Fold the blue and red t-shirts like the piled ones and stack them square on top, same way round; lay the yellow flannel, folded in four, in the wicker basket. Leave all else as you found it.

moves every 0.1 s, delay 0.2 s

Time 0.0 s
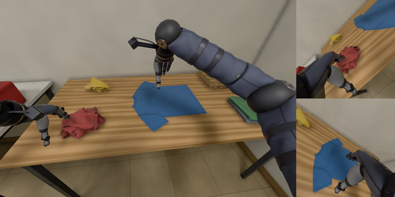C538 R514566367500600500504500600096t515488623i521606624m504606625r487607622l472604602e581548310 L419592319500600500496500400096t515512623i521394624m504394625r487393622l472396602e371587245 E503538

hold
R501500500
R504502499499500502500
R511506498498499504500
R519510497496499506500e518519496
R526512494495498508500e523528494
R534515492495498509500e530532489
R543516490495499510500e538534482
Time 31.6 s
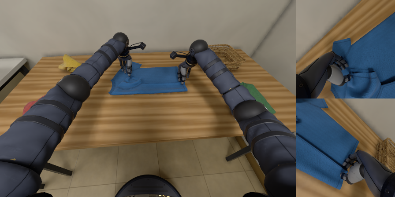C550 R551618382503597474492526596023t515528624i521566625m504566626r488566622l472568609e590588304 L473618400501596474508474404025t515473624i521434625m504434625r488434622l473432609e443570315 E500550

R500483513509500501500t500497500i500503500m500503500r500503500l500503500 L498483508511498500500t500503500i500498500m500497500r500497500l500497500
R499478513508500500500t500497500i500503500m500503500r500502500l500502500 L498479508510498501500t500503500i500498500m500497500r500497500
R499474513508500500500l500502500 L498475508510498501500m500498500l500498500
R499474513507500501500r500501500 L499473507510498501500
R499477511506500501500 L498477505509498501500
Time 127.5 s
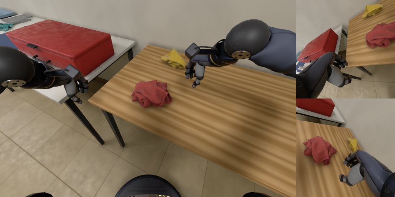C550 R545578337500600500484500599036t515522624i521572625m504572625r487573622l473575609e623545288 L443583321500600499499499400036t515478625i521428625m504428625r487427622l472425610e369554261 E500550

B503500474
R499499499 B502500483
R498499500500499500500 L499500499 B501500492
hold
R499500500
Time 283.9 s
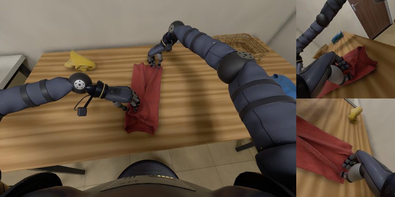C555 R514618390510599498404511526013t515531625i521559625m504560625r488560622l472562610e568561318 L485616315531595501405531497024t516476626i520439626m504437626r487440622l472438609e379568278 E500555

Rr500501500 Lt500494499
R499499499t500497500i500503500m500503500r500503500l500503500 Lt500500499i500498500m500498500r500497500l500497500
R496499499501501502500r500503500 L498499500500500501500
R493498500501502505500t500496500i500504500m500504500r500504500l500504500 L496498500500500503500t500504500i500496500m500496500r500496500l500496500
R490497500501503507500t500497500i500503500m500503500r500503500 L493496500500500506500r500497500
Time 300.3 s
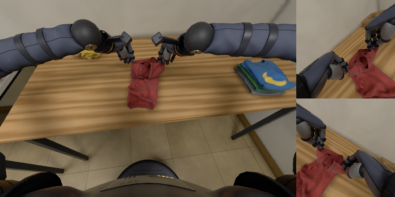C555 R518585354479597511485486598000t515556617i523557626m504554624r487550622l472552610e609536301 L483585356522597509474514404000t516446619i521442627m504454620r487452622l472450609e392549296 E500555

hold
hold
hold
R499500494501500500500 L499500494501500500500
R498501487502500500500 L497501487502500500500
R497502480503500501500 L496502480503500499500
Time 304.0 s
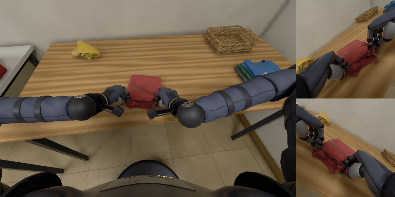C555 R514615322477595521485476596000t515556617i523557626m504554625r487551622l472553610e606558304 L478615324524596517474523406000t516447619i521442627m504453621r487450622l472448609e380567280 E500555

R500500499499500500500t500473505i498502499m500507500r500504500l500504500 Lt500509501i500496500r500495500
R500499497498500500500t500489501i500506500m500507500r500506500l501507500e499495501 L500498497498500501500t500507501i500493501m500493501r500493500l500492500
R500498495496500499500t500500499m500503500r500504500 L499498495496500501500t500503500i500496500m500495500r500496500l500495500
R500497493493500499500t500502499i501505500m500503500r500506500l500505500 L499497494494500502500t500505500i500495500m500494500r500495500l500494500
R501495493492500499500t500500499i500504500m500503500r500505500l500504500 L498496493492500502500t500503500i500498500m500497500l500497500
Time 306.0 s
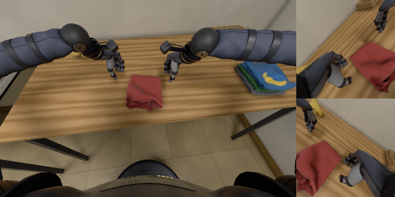C555 R527595349487599490481507598040t515520624i521574625m504574625r487575622l473577609e613539298 L468595352511599489469493405041t515481624i521425625m504425625r487425622l472423609e387550291 E500555

R502499504 L499500504
hold
hold
R493504505499500500500 L507504504499501500500
R486509510498500500500 L515509510497502500500
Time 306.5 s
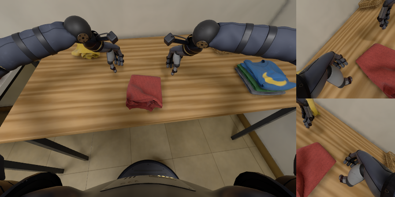C555 R530595357487599490480507598040t515520624i521574625m504574625r487575622l473577609e612539299 L467595360510599489469493405041t515481624i521425625m504425625r487425622l472423609e389550294 E500555

R480514515496501499500 L523514514496503500500
R478516517496501499500 L526516516496504501500
R479517516496501500500 L525517515497504501500e526504519
R482518513497501500500 L521517513497503500500
R487517509 L516517509
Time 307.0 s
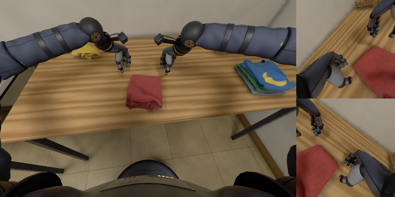C555 R522600362488598485480512597040t515520624i521574625m504574625r487575622l473577609e603542306 L476600365509598483465488407041t515481624i521425625m504425625r487425622l472423609e398553301 E500555

R490517506499500500500e489506506 L511518505499500500500
R494518504e491506505 L506518503500500500500
R496518502 L504518502
R497518501 L503518501
R498518501 L503517500
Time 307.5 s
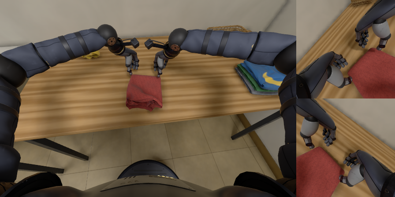C555 R515610367488598481481516597040t515520624i521574625m504574625r487575622l473577609e595546311 L483610370509597480462484409041t515481624i521425625m504425625r487425622l472423609e407556307 E500555

R499515501 L501514500
R500509500 L500510500
R500504500 L500505500
hold
R500500500
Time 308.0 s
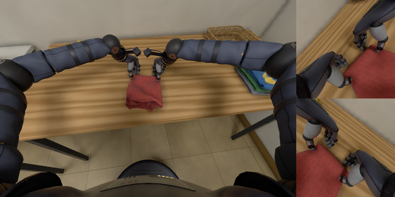C555 R514618367488598482481516597040t515520624i521574625m504574625r487575622l473577609e593550312 L484618370509598480462485409041t515481624i521425625m504425625r487425622l472423609e408560307 E500555

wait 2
L500500500
R500503500 L500503499
R500506500 L500505499
R500506499
R500504499500499500500 L500501501
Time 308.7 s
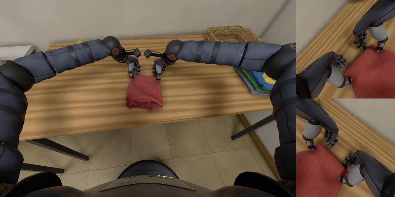C555 R514619367488598482481516597040t515520624i521574625m504574625r487575622l473577609e593551312 L484619370509598480462485409041t515481624i521425625m504425625r487425622l472423609e408561307 E500555

L500501500
Rm500501501 L500502500
hold
Rt499500501m500502501r500501500 L500503500
hold
R500503499
Rm501502501
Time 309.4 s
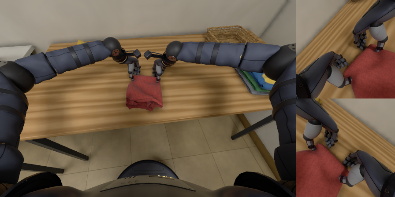C555 R514620368488598483480515597040t515519625i521574625m504574625r487575622l473577609e593551312 L484620371509598480462485409040t515481624i521425625m504426625r487425622l472423609e408562308 E500555

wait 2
R500503499t500499499 Lm500499501
R500503497m500503502 L499502498
R500503496t500505499i500499500m500501501r500494500l500495500 L499503497t500496500i500501500m500500501r500505500l500505500
Rt501513498i500495499m500498500 L498503497t501486497i499506499m500503499
R500504497t502522495i500490498m500494499 L498503497t502476494i499512498m500506499
R501504497t503532489i499484496m500491498 L499503497t503466487i499518495m500510497r500503500l500503500
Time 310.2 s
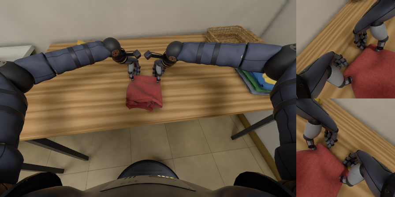C555 R514620367488598483480515597038t515522624i521574625m504575625r487572622l472574610e594551312 L484620370509598481462485409038t515479624i521426625m504426625r487427622l472426609e408562307 E500555

R501503497t503528489i499485496m500491498r500498500l500498500 L499502498t503471488i500517495m500510498r500504500l500503500
R501502497t503523489i499485496m500490498r500497500l500496500 L499502498t502479491i500514496m500510498r500505500l500505500
R501502497t502519491i500485496m500492498r500495500l500495500 L499502497t502482491i500516495m500508498r500505500l500505500
R500503497t502517492m500493499r500495500l500495500 L499502497t502484492i499516495m500507498r500505500l500505500
R500503497t502520490i500483495m500492498r500495500l500495500 L499503498t502482491i499518494m500508498r500505500l500505500
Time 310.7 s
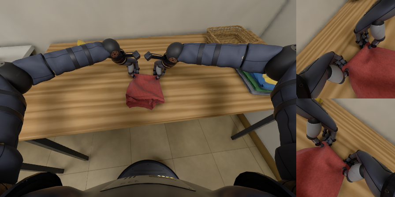C555 R515620366488598482480515597003t517546618i520564624m504565623r488567621l472569610e594551312 L484620369509598480462485409003t517454618i521436624m504436623r487434621l472432609e407562307 E500555

R500503497t502517491r500496500l500496500 L500503498t501485493i499517495
Rt502522488i499480493m500490497r500497500l500497500 Lt502480490i500519494m501509498r500502500
R500504498t502521489i499481493r500497500l500498500 L499502499t502479489i500521493m501509497r500502500l500502500
Rt502520490i499482494l500498500 Lt502481490i500519493r500502500l500502500
Rt501517491i499483494m500492497 L500503499t501484492i499517494m500508497r500502500l500503500
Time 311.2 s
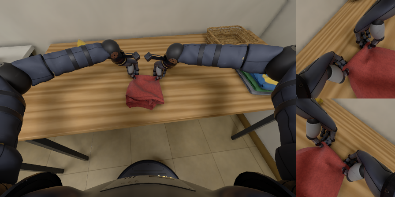C555 R515620365488598482480515597002t517546619i521563625m504563624r488561622l472563610e595552311 L484620368509598480462485409002t517454619i521437625m504438624r488440621l472438609e406562306 E500555

Rt502523487i499479492m501490496 Lt502478488i498521492m500510496r500502500
Rt502524486i498478492r500498500l500499500 Lt502476487i498522492
Rt502525486 Lt502476486m501511496
L499503500t502475486i498523491r500501500
Rm500489496 Lm501512496r500501500l501501500
Rt503525485i501477491l500499500 Li499524490
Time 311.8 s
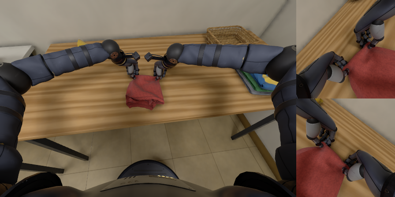C555 R515620365488598483480515597002t517546620i519564625m505563624r487559622l472560609e595552311 L483620368509598480462485409001t518454620i522437625m504439624r488443621l472441609e406562306 E500555

Lt503475485r500501500l500502500
Rr500499500 L499504500r500501500
Lt503474485
Rt503526485
hold
Li502525490m500512495r500501500
Rr500498499
Ri499476491m500488496
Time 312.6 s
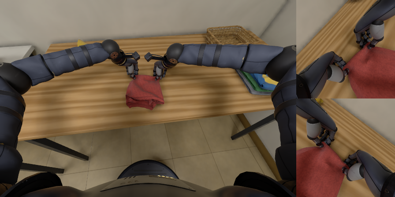C555 R515620365488598483480515597002t518547620i521564625m504562625r487559622l472559609e595552311 L483620368509598480462485409000t517453620i518437625m504440625r488445621l472443609e406562306 E500555

Ll500501500
Rl501499500
Rt503527484 L499504500499500501500
Rr500498500
Ri499476490m501488495l500499500 Lt503474484
R500503499 L499502500
R500497498499501500500 L499496500
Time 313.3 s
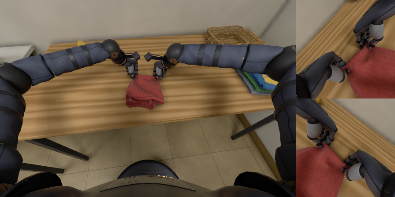C555 R515620365488598483480515597001t517546620i520564626m504562625r487557622l473558609e595552311 L484620368509598480462485409000t517453620i516437625m503441625r488446621l472444609e406562306 E500555

R500489498 L499488499
R500479497i504476491 L499478498t503474485
R500473495t502520490i504480493m501491497 L499472496t502481490i504521493m501509496
R500471492500501500500t501513495i504484496m501493498 L499471494t501486494i504517495m501507498r500501500
R500472491501501501500t500508497i502487496m500495498 L499472492501500500500t500492497i504514496m501505498
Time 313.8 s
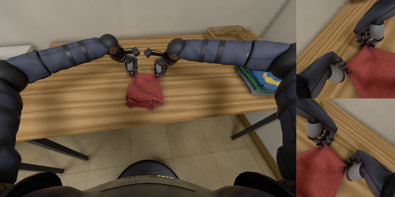C555 R514614363488598482481515597001t517546620i517564626m504561625r487556622l473558609e596549311 L483614367508598479462484409000t517453620i516437625m503441625r488446621l472444609e405560306 E500555

R499473490502501501500t499510497i501486496m500494498r500499500l500499500e507485495 L499473490502499499500m501506498l500501500
R499474489503501500500t499511496r500498500e506484495 L498474490503499499500t498490496r500501500
R499480491e504487496 L498480490502499499500i500514496
R500488493501500500500m500494498l500499500 L499487493501500499500
R500495497t499513495 L500494497
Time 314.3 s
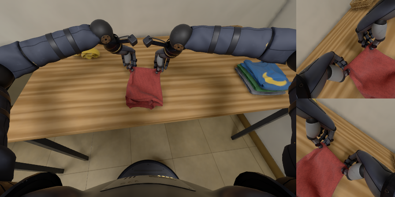C555 R514600359487598486483512598003t518544622i520562626m504560626r487555622l472557609e599542309 L483600362509598483463488408001t519456622i521438626m504441625r488447621l472445609e401553304 E500555

L500499500500500500500i499513495
Ri500487496m501494497 L500500500
Le500497501
Rr501499500l500499500
hold
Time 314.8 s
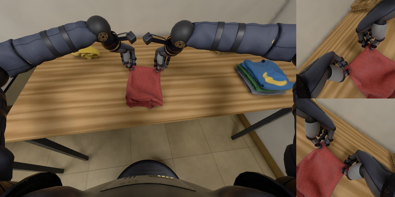C555 R514597357486598486483512598002t518544623i520562626m504560626r487555622l472556609e599540308 L482597361510598484463488408001t519456622i521439626m504442625r488447621l472445609e400552303 E500555

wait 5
Ri500486495
hold
hold
hold
R501491497502498500500 L500492495502498499500
R502482493503496501500 L501483489503496499500
R503472490504495501500 L501473484504495499500
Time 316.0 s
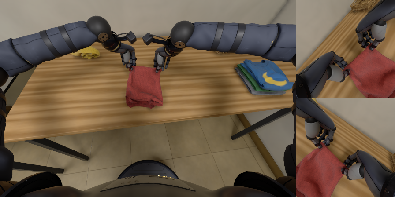C555 R514598357487598486483512598002t518543623i521561626m504560626r488554622l472555609e599540308 L482597361510598484463488408001t519456622i521439626m504442625r488447621l472445609e400552303 E500555

R503467488505494501500 L502467481505495498500
R503464489506495501500 L502463483505495498500e492483493
R504464490506496501500 L502463485505496498500t499484493i499515494m500507497e495480494
R504463491505498502500 L503463489505497498500t498486494i499515495
R504462492505499502500e508484489 L503463491506499498500t498489496i499513496m500506498
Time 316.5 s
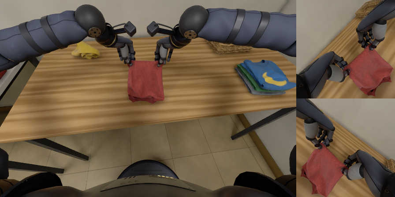C555 R515583353486599493474503596002t518543623i521561626m504560626r488554622l472555609e605535304 L483583354514599493471497404001t519456622i521439626m504442625r488447621l472445609e396546300 E500555

R504462493506500501500e507482489 L503463492506499498500
R504461494506500501500e506484489 L503462493506499498500t498488495
R504461494506500502500e506486489 L504461494506500499500i500514495m501506497r500501500l501501500
R505461495506501502500 L504460495506500499500
R505461495506501502500 L504460496506499498500
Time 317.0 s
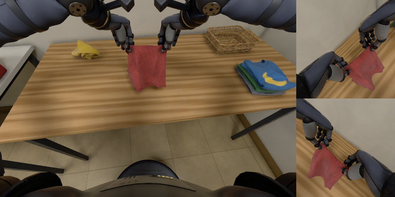C555 R517563349483599504472492596002t518543623i521561626m504560626r488554622l472555609e609526298 L485563349518598504474509404001t519456622i521439626m504442626r488447621l472445609e395537298 E500555

R504463496506501502500 L504462496506500498500
R503469497505500501500 L503470497505500499500
R503478499503500501500 L502479499503500499500
R502489500 L501489500
L501496500501500500500
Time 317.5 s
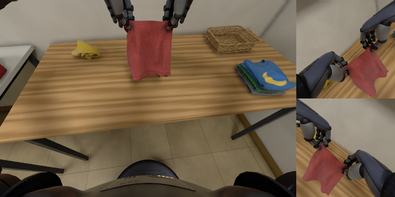C555 R519543347480597515473480594002t518543623i521561626m504560626r488554622l472555609e611520293 L487543347520597515475520405001t519456622i522439626m504442626r488448621l473446609e397529297 E500555

R500500500501500500500 L500500500
hold
hold
hold
hold
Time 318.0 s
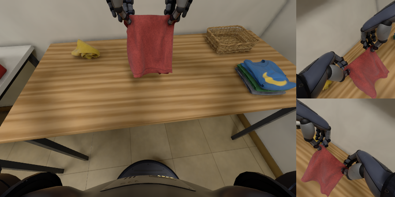C555 R520540347479596516474478594002t518543623i521561626m504560626r488554622l472555609e611520292 L488540347520597516475521406001t519456622i522439626m504442626r488448621l473446609e398527297 E500555

hold
hold
hold
B500500498
B500500493
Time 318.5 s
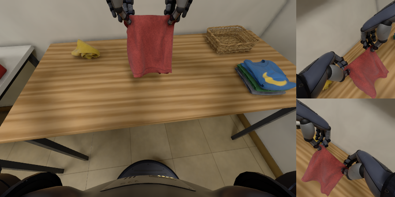C555 R520540347479596516474479594002t518543623i521561626m504560626r488554622l472555609e611520292 L488540347520597516475521406001t519456622i522439626m504442626r488448621l473446609e398527297 E500555

B500500485
B500500477
B500500470
L502500500 B500500464
R501500500 B500500458
